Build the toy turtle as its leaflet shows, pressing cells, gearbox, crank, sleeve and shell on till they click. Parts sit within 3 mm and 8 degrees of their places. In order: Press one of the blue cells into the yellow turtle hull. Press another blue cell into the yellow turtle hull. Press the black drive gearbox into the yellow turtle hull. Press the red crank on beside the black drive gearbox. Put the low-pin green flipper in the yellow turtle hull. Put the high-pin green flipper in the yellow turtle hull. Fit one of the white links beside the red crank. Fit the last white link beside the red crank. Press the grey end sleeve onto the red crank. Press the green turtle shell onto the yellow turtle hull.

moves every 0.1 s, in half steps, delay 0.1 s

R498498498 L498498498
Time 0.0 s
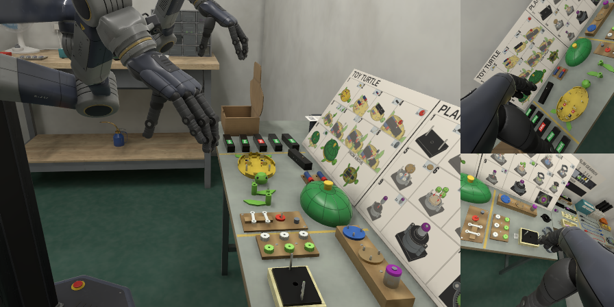C522 R479549387500600500595500469096t515488623i521606624m504606625r487607622l472604602e424545443 L493528498500600500405500531096t515512623i521394624m504394625r487393622l472396602e437523562

Lm500502500
Li498500500m500519499r500511501l500502501
Li496500500m500544485r500542494l502524507
Li495500500m501556462r502564467l506554496
Lm502542456r503552448l507562468
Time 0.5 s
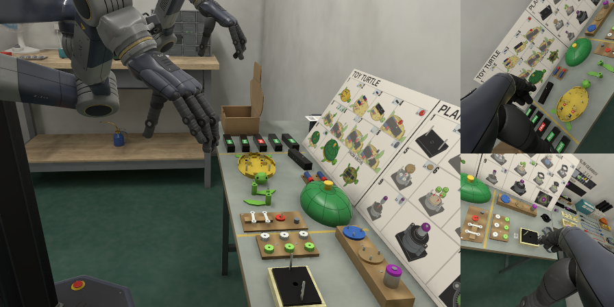C522 R479549387500600500595500469096t515488623i521606624m504606625r487607622l472604602e424545443 L493528498500600500405500531086t515512623i518395624m504427618r487421620l473410608e437523562

Li498500500m502519468r502524453l504539454
Lm501504487l502512463
Lm501501494l500499483
Lt500499500i500501500m500500495r500500497
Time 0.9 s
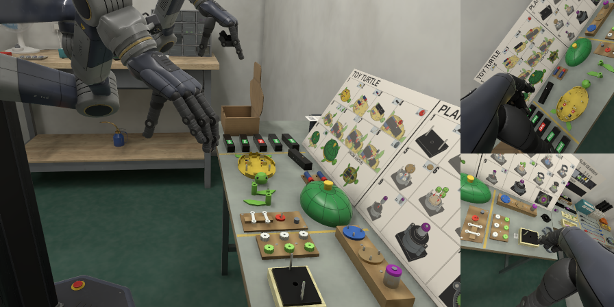C522 R479549387500600500595500469096t515488623i521606624m504606625r487607622l472604602e424545443 L493528498500600500405500531072t515512623i516395624m506456579r490460568l478461563e437523562

R490500487500504500500 L506510495500496500500t500491501i500509501
R482498468500510500500 L523528489500492500500t500487501i500512501l501500499
R475498442500516500500 L542548481500486500500t500485501i500515501
R469498423500520500500 L557564473500480498500t500487500i500514500
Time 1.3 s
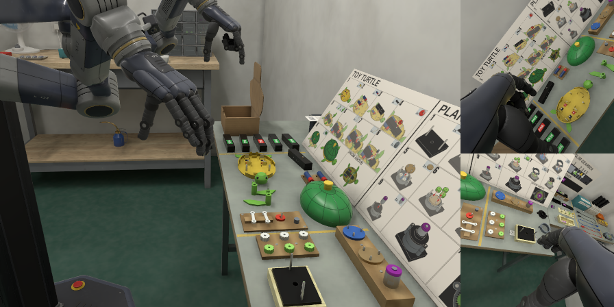C522 R478549384500600500594500466096t515488623i521606624m504606625r487607622l472604602e425545442 L495531498499600500404500528060t515504624i516403625m506456574r490460566l478461560e438524561

R464496410500524500500e530488462 L565572470500476498500t500487500i500513500e536518480
R459496406500526500500e531484458 L567576470502476498500t500486500i500512500e537516474
R457496406500526500500 L569578472502476498500t500487500i500512500e541524469
R457496406500526498500 L569578472500476498500t500490500i500512500e544528461
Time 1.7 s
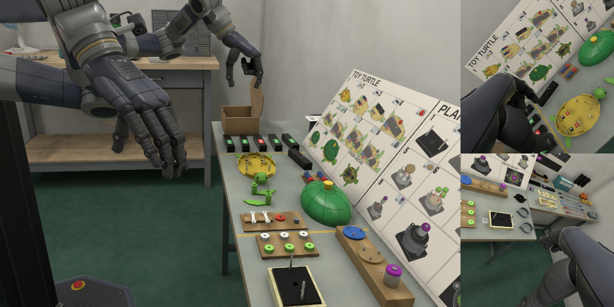C522 R471548365500600500587500450096t515488623i521606624m504606625r487607622l472604602e432543434 L509547492499600500401499512035t515488624i516420625m506456574r490460566l479461560e446528557

R462496410500526500500 L567574472500476498500t500491500i500510500e542524461
R462496414500524500500 L565572472500476498500t500492500i500504500
R468498429500520500500 L554560478500480498500t500498500i499503500
R478496450500514500500 L538542484500486498500t500497500
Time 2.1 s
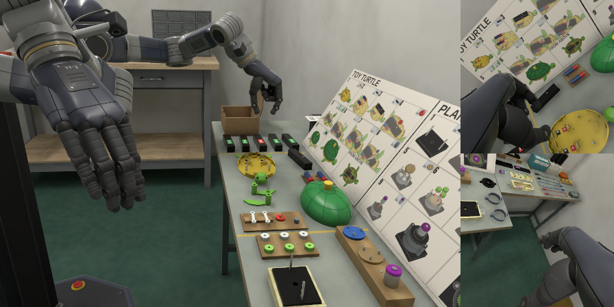C522 R462548344500600500574500433096t515488623i521606624m504606625r487607622l472604602e438540422 L526565486499600500400499493016t515475624i516432625m506457574r490460566l479461560e455534548

R485498474498508500500 L519524492500492498500t500493498i500509498m500500499r500500499l500500499
R491498489 L506508495t500498500i500501500m500500501r500499500l500500499
Lt500492498i501508498m500500499r500500499
Lt500502501i500497501m500500501r500500501l500500501
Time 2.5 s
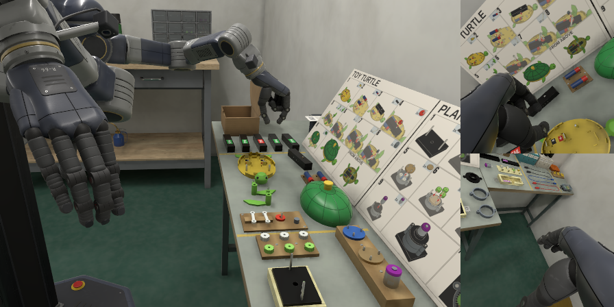C522 R460547339500600500571500429096t515488623i521606624m504606625r487607622l472604602e440539417 L530570484500600500401500488009t515471624i515436625m506457574r490460565l479461559e458536544

hold
Li499495501
hold
L496496498
hold
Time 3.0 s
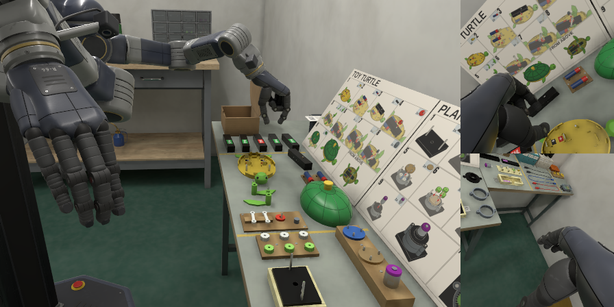C522 R460547339500600500571500429096t515488623i521606624m504606625r487607622l472604602e440540417 L530570484500600500401500488012t515472624i515434625m506457575r490460566l478461560e458536544

hold
L498498498t500499500
L507498493i500501500
L518502484
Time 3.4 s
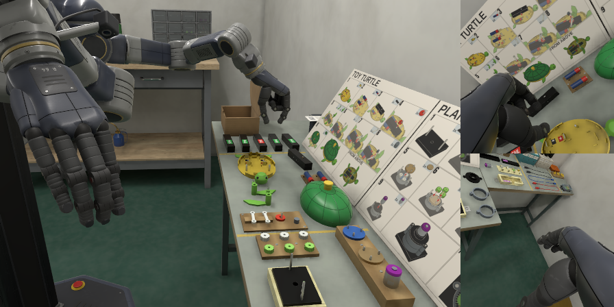C522 R460547339500600500571500429096t515488623i521606624m504606625r487607622l472604602e440540417 L530570484500600500401500488012t515472624i515434625m506457575r490460566l478461560e458536544

L537524472e526500465
L552550464
L560562459
L560564457
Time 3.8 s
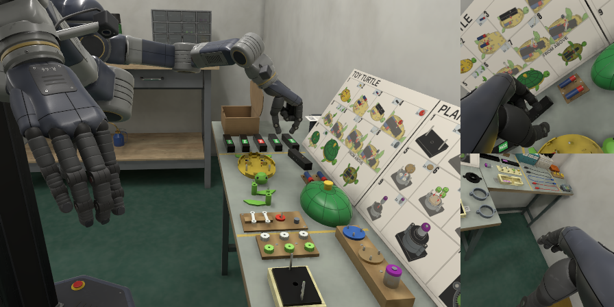C522 R460547339500600500571500429096t515488623i521606624m504606625r487607622l472604602e440539417 L540577478500600500401500488011t515471624i515435625m506457575r490460566l478461560e463537537

L558562459
L552556462e527510437
L539542471e518508450
L526528481e512508462
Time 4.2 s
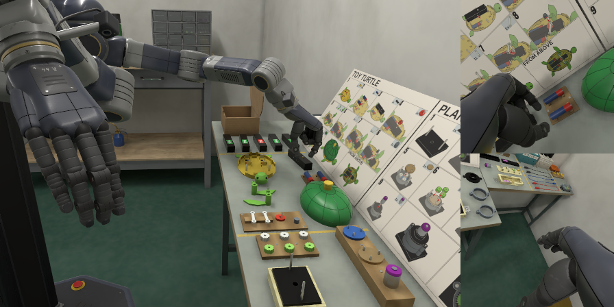C522 R460547338500600500571500429096t515488623i521606624m504606625r487607622l472604602e440539417 L553590470499600500401499488011t515471624i515435625m506457575r490460566l478461560e469541524

L511514491
L502502496
hold
hold
L500514496
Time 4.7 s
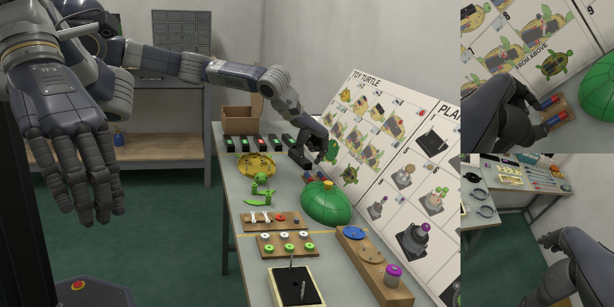C522 R460547339500600500571500429096t515488623i521606624m504606625r487607622l472604602e440539417 L555593468500600500401500488011t515471624i515435625m506457575r490460566l478461560e471542520

L499530492
L499538492
L497540494
L498532496
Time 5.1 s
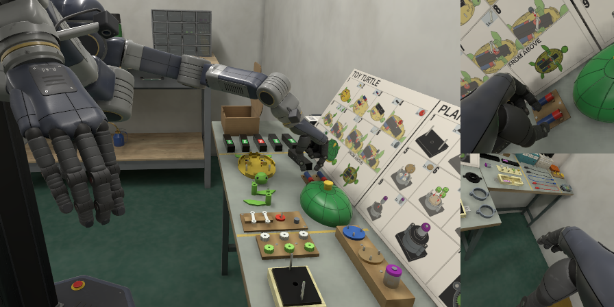C522 R460547338500600500571500429096t515488623i521606624m504606625r487607622l472604602e440539417 L556599467500600500401500488011t515471624i515435625m506457575r490460566l478461560e471545518

L498522498
L498510500
hold
hold
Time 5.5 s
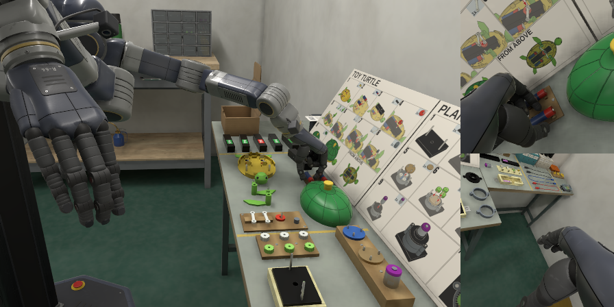C522 R460547339500600500571500429096t515488623i521606624m504606625r487607622l472604602e440539417 L556604466500600500401500488010t515471624i515435625m506457575r490460566l478461560e470548517

hold
L496498500
Lt500496500i500503500
Lt500495500i500504500
Li500505500
L498498498t500495500i501505500
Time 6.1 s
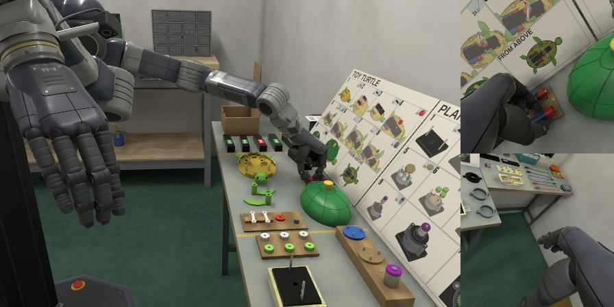C522 R460547338500600500571500429096t515488623i521606624m504606625r487607622l472604602e440539417 L556604466500600500401500488006t515468625i515437625m506457574r490460566l478461560e470548517

Lt500495500i501505500
Lt500498500i501505500
Lt500496498i500504498m500500499r500500499l500500499
Lt500492497i501509497m500500497r500500497l501500497
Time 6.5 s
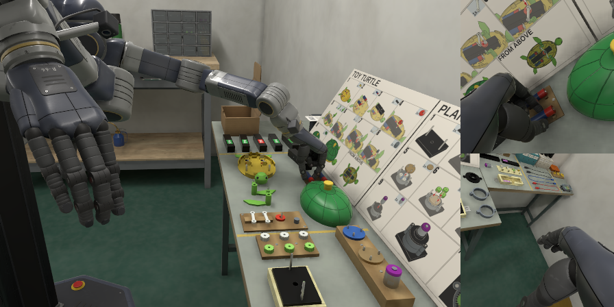C522 R460547339500600500571500429096t515488623i521606624m504606625r487607622l472604602e440539417 L556604466500600500401500488003t515466625i516440626m506457574r490460566l478461560e470547517

Lt501487495i502512495
Lt501488496i502511496m500500497r500500497
Li502511496m500500497r500500497l501500497
Lm500500497
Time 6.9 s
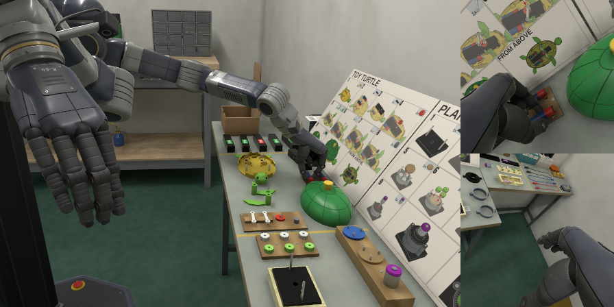C522 R460547338500600500571500429096t515488623i521606624m504606625r487607622l472604602e440539417 L556604466500600500401500488001t515465624i516441625m506456571r490460563l479461557e470548517

Lm500500497r500500497
L496494500m500500497r500500497l500500498
L496474502
L493454507m500500497r500499497l500499498e505476511
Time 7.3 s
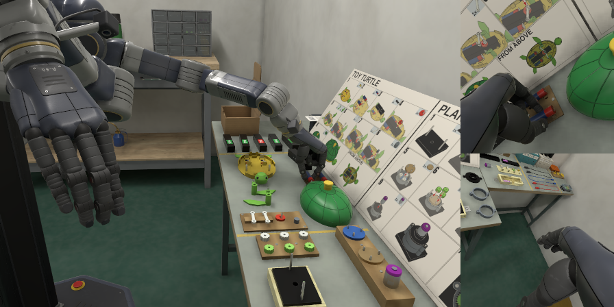C522 R460547338500600500571500429096t515488623i521606624m504606625r487607622l472604602e440539417 L555604466500600500401500488001t515465624i516441625m506456568r490460560l479461555e470548517

L474442523
L457446543496502500500m500500497l500499498
R496498500 L441464561494502501500
L430488570492502501500t502488496m500499498r500499499l500499499e446516589
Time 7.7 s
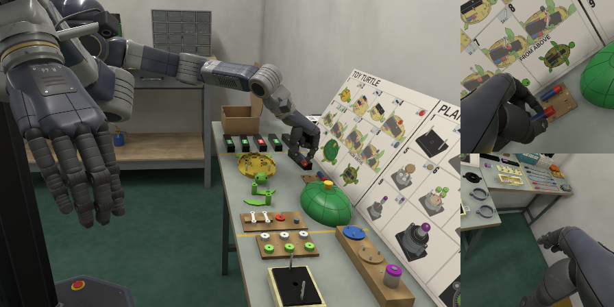C522 R460547338500600500571500430096t515488623i521606624m504606625r487607622l472604602e440539417 L549592473501600498401500488001t515465624i516441625m507456564r490459557l479460552e468544526

L426500575492504499500e434520588
L428502575492504499500e427524581
L431510568494504501500r499498499l500499499e425526567
L438520559494504503500e429526552
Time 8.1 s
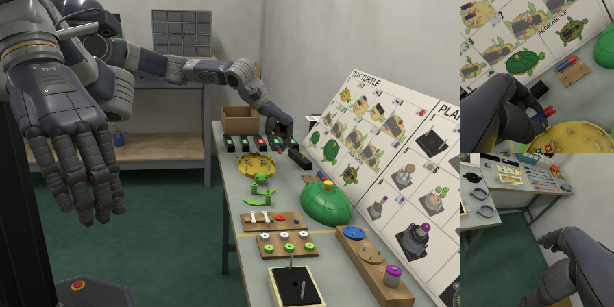C522 R460547339500600500571500430096t515488623i521606624m504606625r487607622l472604602e440539417 L534592489502600492400501491001t516464624i516441625m507455563r490459557l478459551e453548545

L458528539e449524530
L478532521498500500500e471522511
L491520507
L496506500
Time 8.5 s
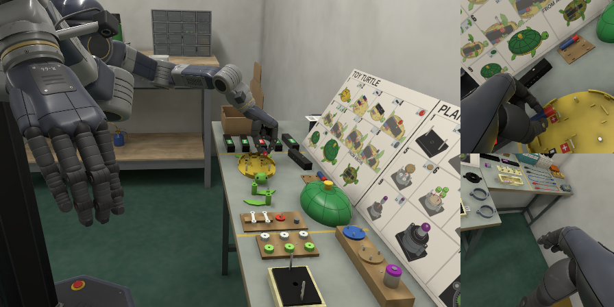C522 R460547339500600500571500429096t515488623i521606624m504606625r487607622l472604602e440539417 L526598496501599490400500492001t516464624i516441625m507455563r490457556l478458550e441553553

hold
hold
L496504500502504502500
L496508500502506502500
L498508500502504500500
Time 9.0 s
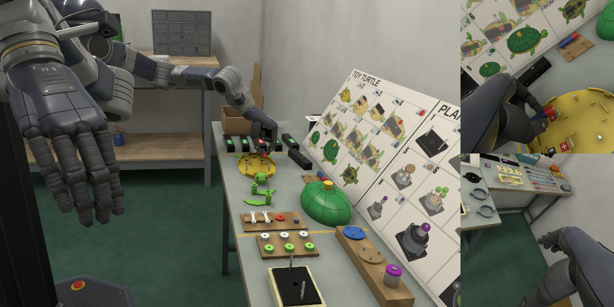C522 R460547339500600500571500429096t515488623i521606624m504606625r487607622l472604602e440539417 L526599496501600490400500493001t516464624i516441625m507455563r490457556l478458550e441554553

L498508500
L498506500
L498504500502500500500
L498504500506500499500
